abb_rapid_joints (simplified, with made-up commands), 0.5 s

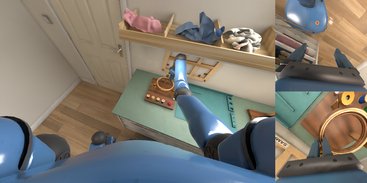R joints 10 48 53 0 -101 -48, 683 -323 967, 0 0 -100, -61 79 0, 14. L joints -3 -46 136 0 -90 3, 161 212 841, 0 0 -100, 0 100 0, 94. Torso joints 717. Base. Camera 100 0 1630, 55 0 -84, 0 -100 0
T_ROB_R: MoveAbsJ [10.1,48.0,52.9,0.0,-101.1,-47.9], v10, fine, tool0;
T_ROB_R: g_MoveTo 14.3;
T_ROB_L: MoveAbsJ [-2.9,-46.2,135.8,0.0,-89.6,2.9], v10, fine, tool0;
T_ROB_L: g_MoveTo 94.0;
Set_torso [717.2];
Set_base [0.0,0.0,0.0];

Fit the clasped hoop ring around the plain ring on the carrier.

T_ROB_R: MoveAbsJ [10.0,36.0,82.6,-0.1,-110.0,-48.2], v300, fine, tool0;
T_ROB_R: g_MoveTo 53.6;
Set_base [0.0,0.1,0.0];
